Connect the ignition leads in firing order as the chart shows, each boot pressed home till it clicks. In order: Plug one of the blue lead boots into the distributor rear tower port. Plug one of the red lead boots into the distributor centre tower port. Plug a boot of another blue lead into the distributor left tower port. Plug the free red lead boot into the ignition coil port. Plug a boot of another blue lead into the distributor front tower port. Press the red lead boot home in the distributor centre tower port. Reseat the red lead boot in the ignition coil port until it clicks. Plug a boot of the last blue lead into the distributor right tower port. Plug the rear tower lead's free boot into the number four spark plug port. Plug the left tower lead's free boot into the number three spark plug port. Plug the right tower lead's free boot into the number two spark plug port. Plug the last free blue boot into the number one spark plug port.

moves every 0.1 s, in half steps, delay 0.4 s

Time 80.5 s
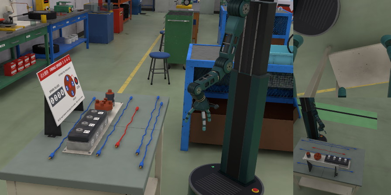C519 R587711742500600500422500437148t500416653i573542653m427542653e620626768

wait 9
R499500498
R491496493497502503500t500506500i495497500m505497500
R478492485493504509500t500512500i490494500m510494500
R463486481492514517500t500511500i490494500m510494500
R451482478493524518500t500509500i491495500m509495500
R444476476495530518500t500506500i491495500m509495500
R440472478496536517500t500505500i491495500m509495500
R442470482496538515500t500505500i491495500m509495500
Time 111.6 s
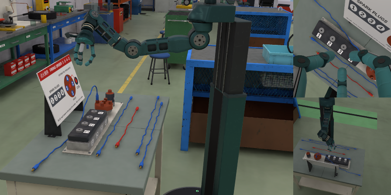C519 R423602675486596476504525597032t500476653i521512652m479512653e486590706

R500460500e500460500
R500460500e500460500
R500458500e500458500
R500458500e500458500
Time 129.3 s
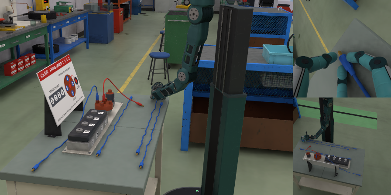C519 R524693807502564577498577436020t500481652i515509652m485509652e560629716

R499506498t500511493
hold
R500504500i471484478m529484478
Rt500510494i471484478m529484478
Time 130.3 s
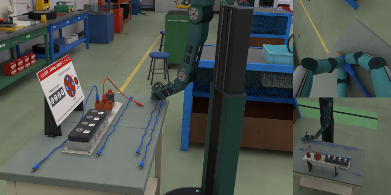C519 R525694807502564577498577436007t500495646i513507650m487507650e560629716

R474424481497506514500t500508495i471485479m529485479
R453420457493510525500i471486479m529486479
R433426435486514534500i471486479m529486479
R424432426480514535500i471486479m529486479
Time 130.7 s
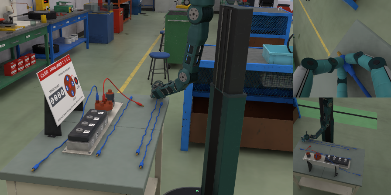C519 R523687807502564577496577436007t500495646i513507650m487507650e563629712

R421434423478512534500i471486479m529486479
R422430427474510531500i471486479m529486479
R427426427473510529500i471486479m529487479
R429424426473508527500i471487479m529487479
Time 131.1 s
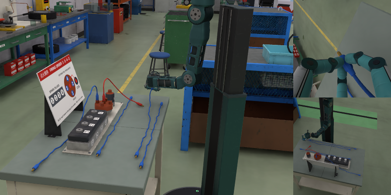C519 R512673796494569572477569432007t500495646i513508650m487507650e566630708

R428426424471506528500t500507496i471487479m529487479
R427430423470504526500i471487479m529487479
R426436421468500527500i470487479m530487479
R422446420466498528500i470487479m530487479
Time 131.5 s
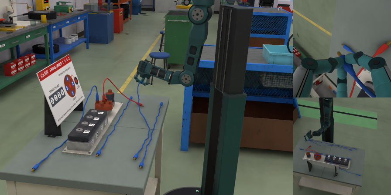C519 R494655777480580557456545422007t500495646i513508650m487507650e558629709

R419456418462496527500i470487479m529488480
R414472417456494524500i471488479m529488480
R411490416452494521500t500506496i471488479m529488480
R412512418445498513500i471488480m529488480
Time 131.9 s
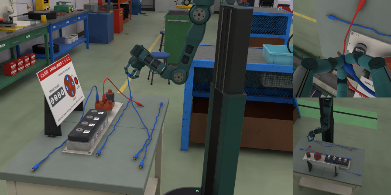C519 R477642759463585538449516415007t500495646i513508651m487507650e546626710

R416532421436502508500t500506497i471488480m529488480
R428546429433506501500i470488479m530488480
R444556437433510496500i470488479m530488480
R462572453443512494500i470488479m530488479
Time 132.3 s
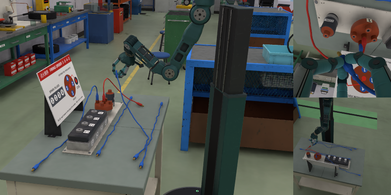C519 R460639742450586510453483413007t500495646i513508650m487507650e537623711

R478582470458512494500i471489481m529489481
R490570487477508497500t500505497i472489481m528490481
R498550496i472489481m528490481
R503528501t500504498i472490482m528490482
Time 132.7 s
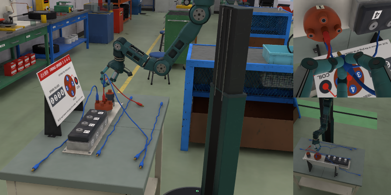C519 R445650725449581471449445434007t500495647i513508651m487507650e526617715

Ri472489481m528490481
Ri472490481m528490482
Rt500503498i473490482m527491482
Ri473490482m527491482
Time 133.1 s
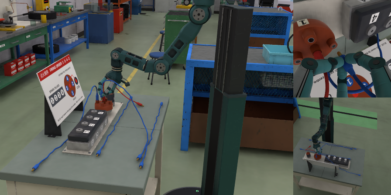C519 R443663722449577462446437444007t500495647i513508651m487507650e526617717

Ri473490483m527491483
Ri472490481m528490482
R500500500i471489480m529490480
R500502500499500498500i471489480m529490481
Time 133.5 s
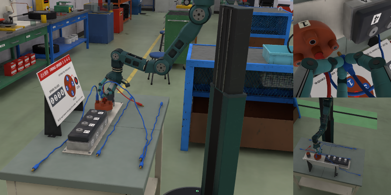C519 R443663722449577462446437444007t500494647i513508651m487507650e526617717

R498504501i471490480m529490481
R497508499501500497500i471490481m529490481
R497512499502500495500i471490480m529490481
R499514498i471490480m529490481
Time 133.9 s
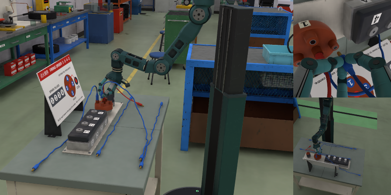C519 R443663722450578462445437445007t500494647i513508651m487507650e526617717

R499514498501500497500i471490481m529491482
R499514498i471490480m529491481
R500510500t500503499i471490481m529491481
R500508500i471490481m529490480
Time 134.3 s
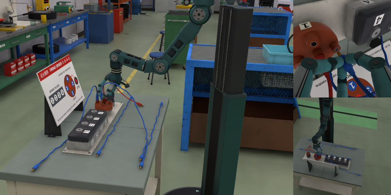C519 R443665722451579462444439444007t500494647i513508651m487507650e525616717

R500508500i471490481m530490481
Ri471490481m529491482
Rt500502499i472491481m528491482
Ri472491482m528492482
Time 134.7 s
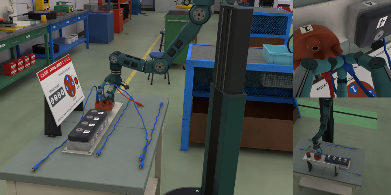C519 R443668722452579463444439444007t500494647i513508651m487507650e524616717

Rt500501499i472491482m528492482
Ri472491482m528492482
Ri472491481m529491481
R499508498t500502499i470490479m531490479
R499510498t500503499i469490479m531490479
R500514500i470490480m531490479
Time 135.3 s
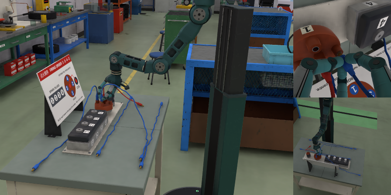C519 R443668722452579463444439444007t500494647i513508651m487507650e524616717

R497516499t500511494i474485482m526485482
R499520498
R499524498t500510494
R497528497i474485483m526485483
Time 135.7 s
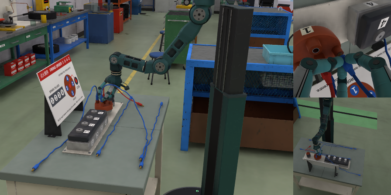C519 R443669722452579463444439444007t500494647i513508650m487507650e524616717

R497528497i475485483m525485483
Rt500508495
R497518497
R497510497
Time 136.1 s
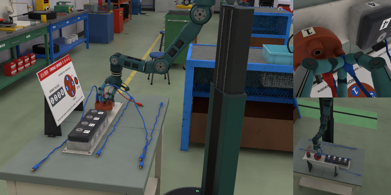C519 R443671722451579463444439444007t500495646i513508651m487507650e524616717

R497502499
R497498499
R497494499
hold
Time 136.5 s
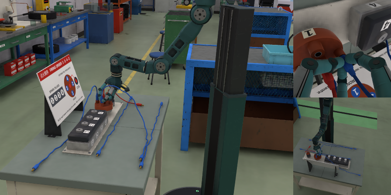C519 R443671722451579463444439444007t500495646i513508651m487507650e525616717

Ri475486483m525486483
Rt500508495i476486484m524486484
hold
Rt500507496i477487485m523487485
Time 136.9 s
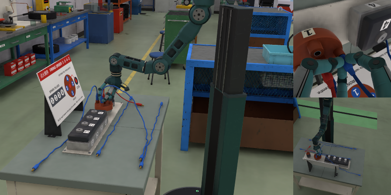C519 R443670722452580463443440444007t500495647i513508651m487507651e525616717

R500500500t500500499i485491491m515491491
R500502500t500490503i497498498m502499498
Rt500485505i505503501m495503501
Rt500485505i505503501m494503501
Rt500492503i505503501m495503502
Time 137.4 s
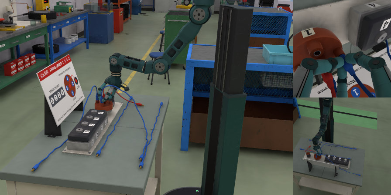C519 R443670722452580463443440444007t500495647i513508651m487507651e525616717

Rt500498501m496502501
Rt500499501i501500500
R503496503
R508482508
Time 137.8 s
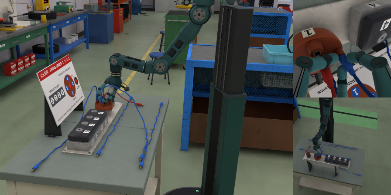C519 R443670722452579463443440444024t500480652i518510652m483510652e525616717

R510462518502496499500
R510440539505482496500m501499500
R510424563509466492500t500497500i502501500m499501500
R511422585514450487500
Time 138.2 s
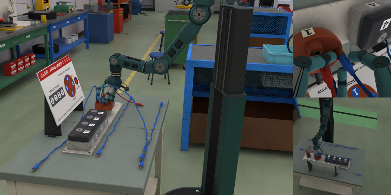C519 R443670722452580463443440444028t500479653i519511652m480512653e525616717

R519426599516440487500
R537432600517442488500
R558442595516446491500
R576466589513450490500
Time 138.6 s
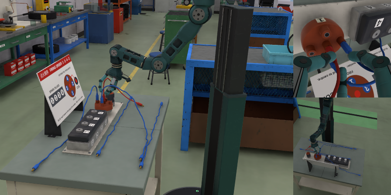C519 R446656732463583460452445431030t500477653i520512652m480512653e519610724

R586498583511456484500
R587536571508462477500
R584566557505466472500
R577588543509466470500
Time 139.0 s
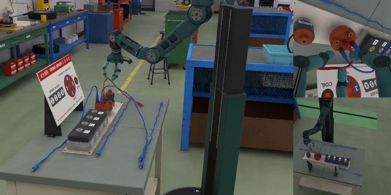C519 R457642754488590459482457411033t500475653i521512652m479512653e517605734

R573600527512462468500
R569604514518454466500
R561606506521450467500
R548606501519456472500
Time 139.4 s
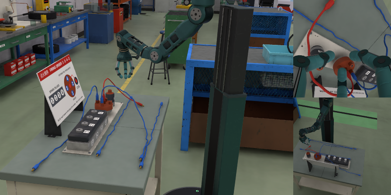C519 R476652769515592464502463407033t500475653i521512652m479512653e522608737

R530596500514466481500
R513568499509480492500
R504540498
hold
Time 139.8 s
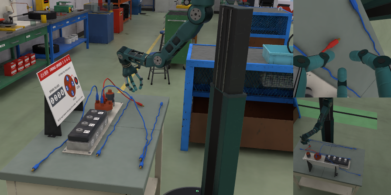C519 R492675773547587485525471408033t500475653i521512652m479512653e526613731

R499504498
hold
hold
R499500498500504500500
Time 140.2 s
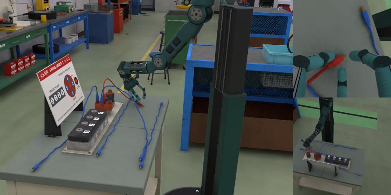C519 R495687773554584496534474410033t500475653i521512652m479512653e525613730

R501500497498506501500
R501502497498512501500
R502506495500516500500
R500514496500514500500
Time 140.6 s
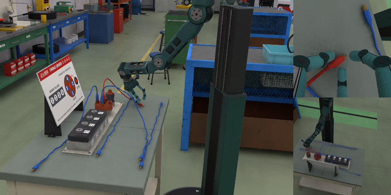C519 R495688773553585496534474410033t500475653i521512652m479512653e525613730

R501520497498510501500
R500520500
R500516500500502500500t500504500i498499500m503498500
R500510500t500506500i493496500m508496500
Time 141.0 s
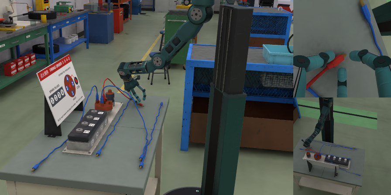C519 R495689772552585490526474407033t500475653i521512652m479512653e523611732

R500506500t500506500i491495500m505497500
Rt500505500i496497500m505497500
R499504498i498499500
Rt500509496i489494494m513492493
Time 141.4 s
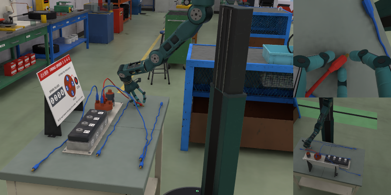C519 R495693772552585488522473406029t500478653i520512652m480512653e520608734

R500506500t500516491i479488486m523487485
Rt500519489i477487483m525485482
R500504500t500516491i480488486m523487484
hold
